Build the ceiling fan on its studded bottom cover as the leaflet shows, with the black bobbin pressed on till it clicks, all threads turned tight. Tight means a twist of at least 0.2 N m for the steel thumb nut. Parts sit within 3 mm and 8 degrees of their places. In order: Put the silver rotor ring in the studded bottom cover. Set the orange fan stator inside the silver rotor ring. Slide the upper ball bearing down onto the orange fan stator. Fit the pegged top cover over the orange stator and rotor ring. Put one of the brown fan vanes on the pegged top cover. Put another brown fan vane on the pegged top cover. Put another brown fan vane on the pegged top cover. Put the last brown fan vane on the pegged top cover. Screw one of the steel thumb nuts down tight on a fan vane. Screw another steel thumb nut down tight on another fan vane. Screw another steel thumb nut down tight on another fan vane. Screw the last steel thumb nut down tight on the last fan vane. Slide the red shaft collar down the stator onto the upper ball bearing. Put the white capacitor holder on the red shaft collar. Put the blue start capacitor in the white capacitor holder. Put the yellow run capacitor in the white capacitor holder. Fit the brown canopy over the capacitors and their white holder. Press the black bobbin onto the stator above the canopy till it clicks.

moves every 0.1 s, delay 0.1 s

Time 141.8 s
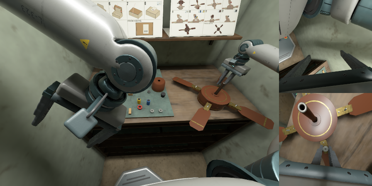C547 R644628382500600499467500595024e649561297 L449573276430570489429432517128e423489303

hold
R499499499
hold
hold
hold
hold
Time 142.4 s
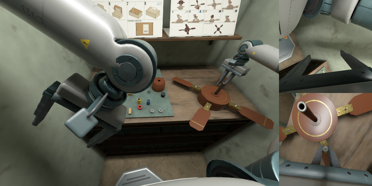C547 R644629382500600500467500595024e649561297 L449573276430570489429432517128e423489303

hold
R498499499500522500500
R498499499500543500500
R498499499500562500500
R498499499500569500500
R499499499500571500500
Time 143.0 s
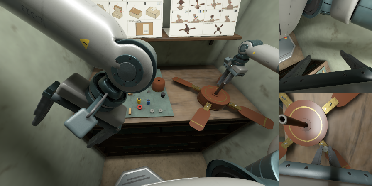C547 R644629382500600500511500599024e649561297 L449573276430570489429432517128e423489303

R499499499500572500500
R499499499500572500500
R499499499500572500500
R498499499500572500500e499499502
R498499499500572500500
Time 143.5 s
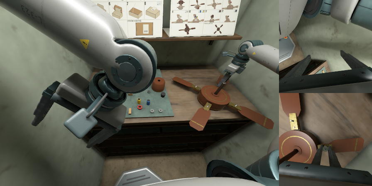C547 R644629382499600500588500547024e649562296 L449573276430570489429432517128e423489303

R498499499500572500500
R498499499500572500500
R498499499500572500500
R498499499500572500500
R498499498500572500500
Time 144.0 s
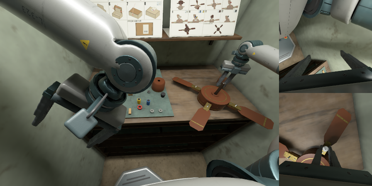C547 R644629382500600501588500453024e650562296 L449574276430570489429432517128e423489303

R498499499500572500500e498500504
R498499499500572500500
R498499499500572500500
R498499499500572500500
R498499499500572500500
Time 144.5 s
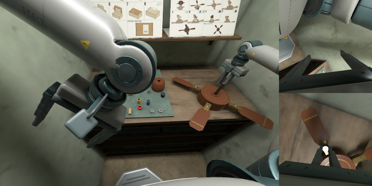C547 R644629382501600500511500401024e650562296 L449574276430570489429432517128e423489304

R498499499500572500500
R498499499500571500500e498500504
R498499499500565500500
R498499499500555500514
R498499499500538500500
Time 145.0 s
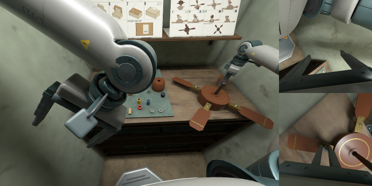C547 R644629382501600500426501433025e649562297 L449574276430570489429432517128e423489304

hold
hold
R500498498500499500500
R499498498500477500500
R499498499500454500500
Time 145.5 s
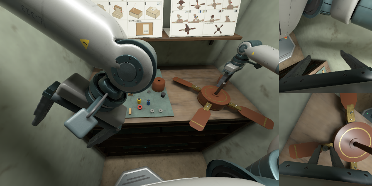C547 R644629382501600500412501452038e649562297 L449573276430570489429432517128e423489303

R499499499500436500500
R499499499500428500500
R499499499500425500500e499499503
R499498499500424500500
R499497499500424500500
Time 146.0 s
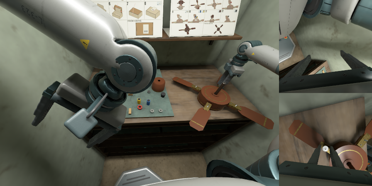C547 R644629382501600500479500402038e649562296 L449573276430570489429432517128e423489303

R499498499500424500500
R499498499500424500500
R499498499500424500500
R499498499500424500500
R499499499500424500500e499498502
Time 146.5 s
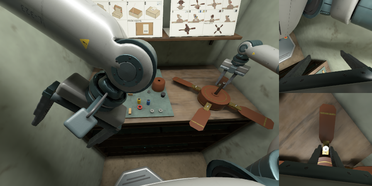C547 R644629382500600500573500432038e650562296 L449573276430570489429432517128e423489303

R499499499500424500500
R499498499500424500500
R500498499500423500500
R500498498500423500500
R499499498500423500500
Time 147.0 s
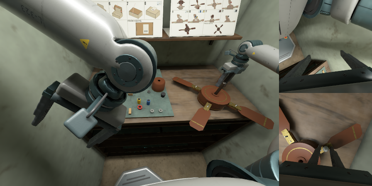C547 R644629382500600500596500528038e650561296 L449573276430570489429432517128e423489303

R499498499500424501500
R499498499500424501500
R499498499500424500500e498499504
R499498498500424500500
R499498498500424500500
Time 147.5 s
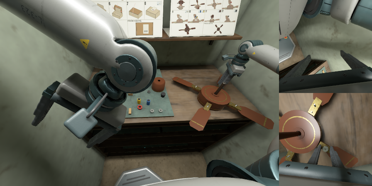C547 R644629382499600500525500597038e649562297 L449573276430570489429432517128e423489303

R499498499500424500500
R499498499500424500500
R499499499500424500500
R499498499500425500500
R500499498500431500500e499497503
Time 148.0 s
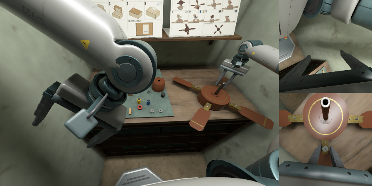C547 R644629382500600499430500571038e649562297 L449574276430570489429432517128e423489303

R500498498500441500500
R500498498500460500500
R499498499
hold
hold
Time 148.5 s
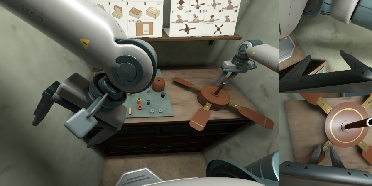C547 R644629382500600499401500515038e649561297 L449573276430570489429432517128e423489303

hold
hold
R499498498500500500462
hold
hold
hold
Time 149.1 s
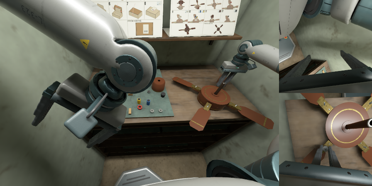C547 R644629382500600499401500515023e649561297 L449573276430570489429432517128e423489303

R498499499500512500500
R498499499500534500500
R498499499500556500500
R498499499500569500500
R498499499500575500500
R498499499500576500500
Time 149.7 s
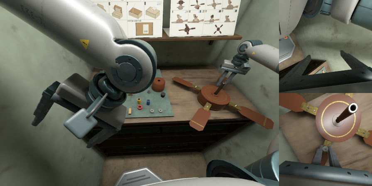C547 R644629382500600499418500557023e649561297 L449573276430570489429432517128e423489303

R499499499500577500500
R499499499500577500500
R499499499500577500500
R499499499500576500500e500497500
R498499499500576500500
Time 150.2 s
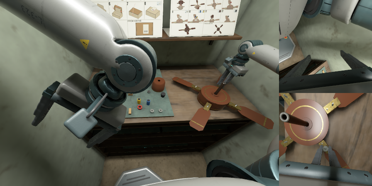C547 R644629382499600500507500600023e649562297 L449573276430570489429432517128e423489303

R498499499500576500500
R498499499500576500500
R498499499500576500500
R498499499500576500500
R499499499500577500500
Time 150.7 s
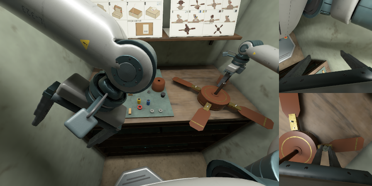C547 R644629382499600500589501545023e650561296 L449574276430570489429432517128e423489303

R499499499500577499500
R499499499500576499500
R499499499500576500500
R499499499500576500500
R498499499500576500500e498499505
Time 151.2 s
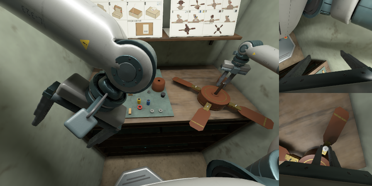C547 R644629382500600501584500446023e650562296 L449574276430570489429432517128e423489303

R498499499500577500500
R498499499500577500500
R498499499500577500500
R498499499500576500500
R498499499500576500500
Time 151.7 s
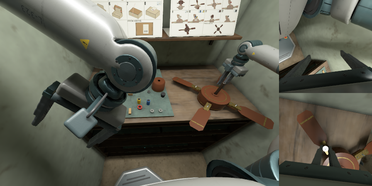C547 R644629382501600500496500400023e650562296 L449573276430570489429432517128e423489303

R498499499500572500500
R498499499500565500500
R498499499500549500515
R498499499500530500500
hold
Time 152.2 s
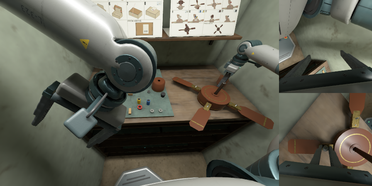C547 R644629382501600500418500443038e649562297 L449573276430570489429432517128e423489303

R500498498
R500498498500489500500e499498502
R500498498500466500500
R500498499500444500500
R499499499500431500500
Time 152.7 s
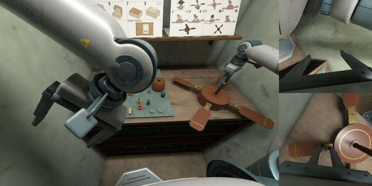C547 R644629382501600499417500444038e649562297 L449573276430570489429432517128e423489303

R499499499500426500500
R499499499500425500500
R500498498500424500500
R499498499500424500500e500496500
R499498499500424500500
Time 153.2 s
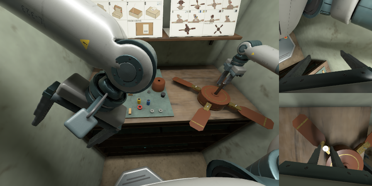C547 R644629382501600500499500400038e649562297 L449573276430570489429432517128e423489303

R499498499500424500500
R499498499500424500500
R499498499500423500500
R499498499500423500500
R499498499500423500500
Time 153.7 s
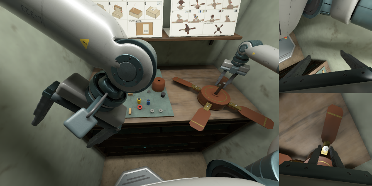C547 R644629382501600500585500448038e650561296 L449573276430570489429432517128e423489303

R499498499500424501500
R499498498500424501500
R499498499500424500500
R499498499500424500500
R499498499500424500500e498499503
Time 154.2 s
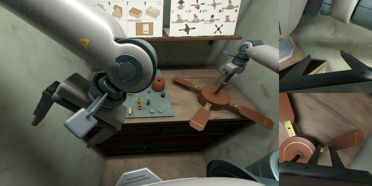C547 R644629382499600500588500547038e650562296 L449573276430570489429432517128e423489303

R499499498500424500500
R499499498500424500500
R500498498500424500500
R500498499500424500500
R499498499500424500500
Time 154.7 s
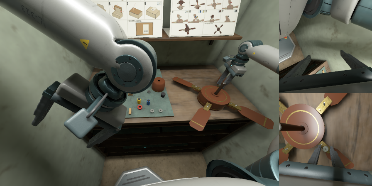C547 R644629382500600500505500600038e650561296 L449573276430570489429432517128e423489303

R499498499500423500500
R499498499500423500500e498499504
R499499498500428500500
R499499498500436500500
R499498499500451500500
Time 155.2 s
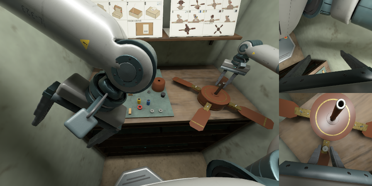C547 R644629382500600499417500555038e649562297 L449574276430570489429432517128e423489303

R500498499500470500500
hold
hold
hold
hold
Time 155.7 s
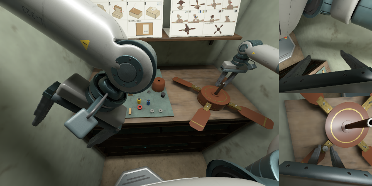C547 R644629382500600499401500515038e649562297 L449574276430570489429432517128e423489303

R499499499500500500462
hold
hold
hold
R499499499500504500500
R499499498500523500500
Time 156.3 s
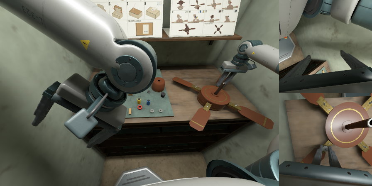C547 R644629382500600499401500515024e649562297 L449574276430570489429432517128e423489303

R498499498500545500500
R498499499500563500500
R498499499500572500500e499499502
R498499499500575500500
R498499499500576500500
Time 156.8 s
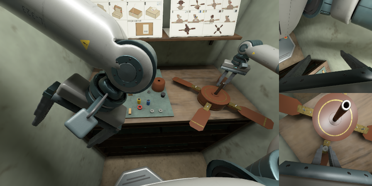C547 R644629382500600499424500565023e649562297 L449574276430570489429432517128e423489303

R498499499500576500500
R498499499500576500500
R498499499500576500500
R499499499500576500500
R499499499500576500500e499499503
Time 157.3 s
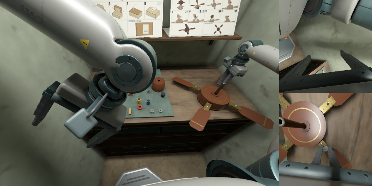C547 R644629382499600500517500598023e649562296 L449573276430570489429432517128e423489303

R499499499500576500500
R499499499500576500500
R498499499500577500500
R498499499500577500500
R498499499500577500500
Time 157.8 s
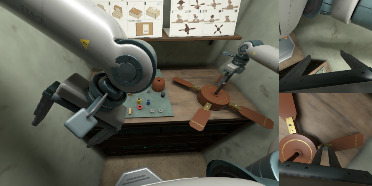C547 R644629382500600501589500545023e650561296 L449573276430570489429432517128e423489303

R499499499500576500500
R499499499500576500500
R499499499500576500500e498500504
R499499499500576500500
R499499499500576500500
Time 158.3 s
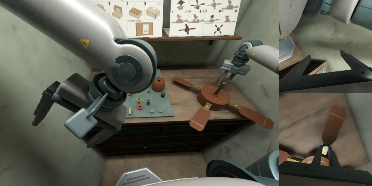C547 R644629382500600500578500438023e650562296 L449573276430570489429432517128e423489303

R499499499500576500500
R499499499500576500500
R499499499500577500500
R499499499500577500500e498500504
R499499499500575500500
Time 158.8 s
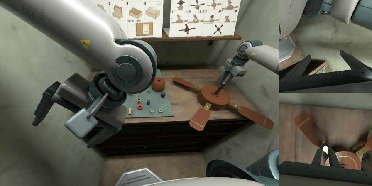C547 R644629382500600500487500401023e649562297 L449574276430570489429432517128e423489303

R499499499500568500500
R499499499500558500515
R499499499500540500500
R499499498
hold
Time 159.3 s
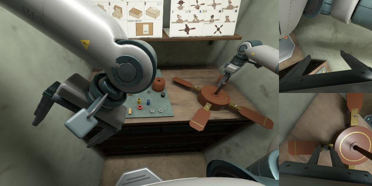C547 R644629382500600500415500447038e649562297 L449574276430570489429432517128e423489303

R499498498500499500500
R499498498500478500500
R499498499500455500500
R499498499500436500500e499498502
R499498499500427500500
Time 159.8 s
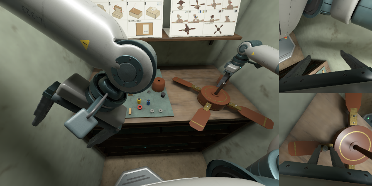C547 R644629382500600500421500438038e649562297 L449574276430570489429432517128e423489303

R499498499500425500500
R499499499500424500500
R499499499500424500500
R499499499501424500500
R499498499501424500500
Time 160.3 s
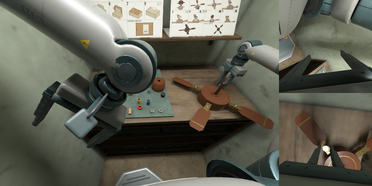C547 R644629382500600500509500400038e649562297 L449574276430570489429432517128e423489303

R500498498500424500500
R499498499500423500500e499498502
R499498499500423500500
R499498499500424500500
R499498499500424500500
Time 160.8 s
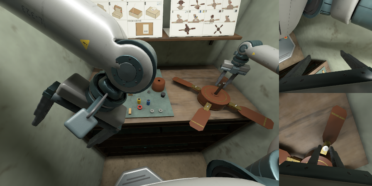C547 R644629382500600500591500458038e650561296 L449573276430570489429432517128e423489303

R499498499500424500500
R499499499500424500500
R499498499500424500500
R499498499500424500500
R499498498500424501500e499497502
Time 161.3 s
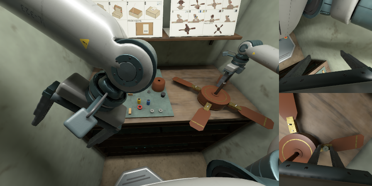C547 R644629382500600500583500556038e650562296 L449573276430570489429432517128e423489303

R499498498500424501500
R500498498500424500500
R499498499500423500500
R499499499500423500500
R499499499500423500500
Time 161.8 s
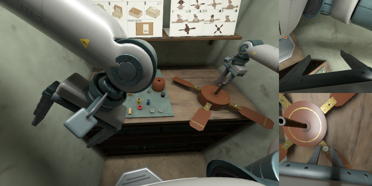C547 R644628382499600500494500600038e650561296 L449573276430570489429432517128e423489303

R499499499500424500500
R499498498500425500500
R499498498500432500500
R500498498500442500500
R500498499500461500500
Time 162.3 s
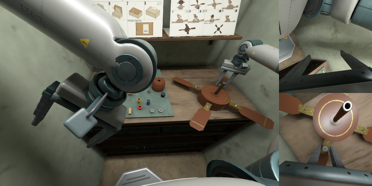C547 R644629382500600499412500547038e649561297 L449573276430570489429432517128e423489303

R500498499500478500500
hold
hold
hold
hold
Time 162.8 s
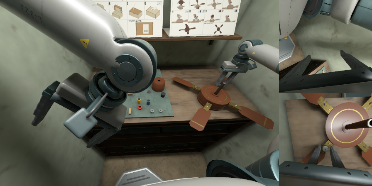C547 R644628382500600499401500514038e649561297 L449573276430570489429432517128e423489303

R499499499500500500462
hold
hold
hold
R499499499500513500500
R499499499500535500500e499497502
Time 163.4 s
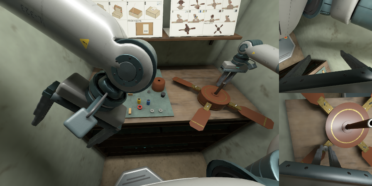C547 R644628382500600499401500514024e649562297 L449573276430570489429432517128e423489303

R499499499500556500500
R499499499500569500500
R499499499500574499500
R499499499500576499500
R499499499500576499500
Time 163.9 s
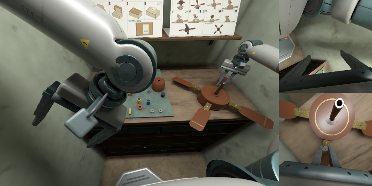C547 R644629382499600499431500573024e649561297 L449573276430570489429432517128e423489303

R499499499500576500500
R499499499500576500500
R499499499500576500500
R499499499500577500500
R499499499500577500500e499499503
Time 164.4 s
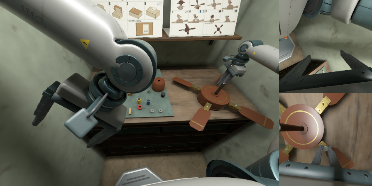C547 R644629382499600500527500596024e650562297 L449573276430570489429432517128e423489303

R499499499500577500500
R499499499500576500500
R499499499500576500500
R499499499500576500500
R499499499500577500500
